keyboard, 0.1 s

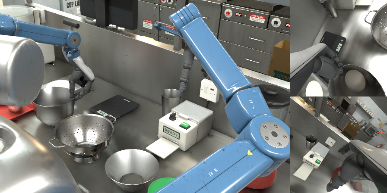R 197 529 1101, 0 100 0, 66 0 75, 136, tips 21 -16 175, 33 148 177, 9 149 178, -14 57 94, -30 55 84. L -318 785 1431, -42 90 -14, -85 -44 -29, 0, tips 21 -57 176, 32 -77 178, 7 -76 177, -14 -58 84, -30 -58 76. Camera 906, 1 48 88, 100 -2 0

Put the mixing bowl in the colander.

-
